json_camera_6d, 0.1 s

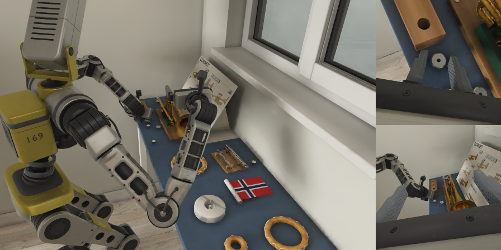R -10 -128 1013, -26 -44 86, 97 -13 22, 110. L -203 -28 1475, 17 31 94, 96 16 -23, 35. Base. Camera 763, 2 -86 -52
{"right": {"position": [-0.010, -0.128, 1.013], "rotation": [-0.015, -0.888, -0.460, 0.966, -0.132, 0.224], "gripper": 0.110}, "left": {"position": [-0.203, -0.028, 1.475], "rotation": [0.222, -0.937, 0.268, 0.960, 0.163, -0.226], "gripper": 0.035}, "base": [0.000, 0.000, 0.000]}

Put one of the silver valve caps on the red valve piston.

{"right": {"position": [-0.010, -0.128, 1.013], "rotation": [-0.015, -0.888, -0.460, 0.966, -0.132, 0.224], "gripper": 0.110}, "left": {"position": [-0.203, -0.028, 1.475], "rotation": [0.222, -0.937, 0.268, 0.961, 0.163, -0.226], "gripper": 0.000}, "base": [0.000, 0.000, 0.000]}
